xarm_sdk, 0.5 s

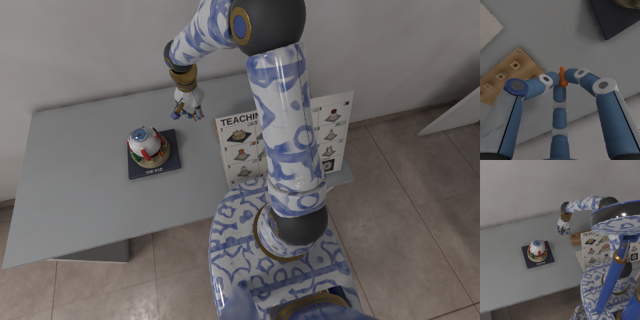R 510 164 135, 7 2 -100, 91 41 8, 10, tips 0 -10 147, 14 7 149, -13 7 149. Base. Head -15 64. Camera 0 135 762, 42 -11 -90, -26 -97 0
arm.set_servo_cartesian([510.1, 163.5, 135.3, 175.6, 0.5, 114.5])
arm.set_gripper_position(61)
arm.move_thumb(0.0, -9.7, 146.6)
arm.move_index(13.6, 7.2, 148.8)
arm.move_middle(-12.6, 6.8, 149.2)
base.move(0.0, 0.0, 0.0)
head.move(-15.0, 63.9)

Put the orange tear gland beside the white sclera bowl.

arm.set_servo_cartesian([422.8, 268.1, 160.5, 175.2, 0.0, 131.2])
arm.set_gripper_position(47)
arm.move_thumb(0.0, -9.4, 146.5)
arm.move_index(11.7, 7.0, 147.9)
arm.move_middle(-10.2, 6.6, 148.5)
base.move(-0.2, 0.0, 0.0)
head.move(-14.9, 63.9)
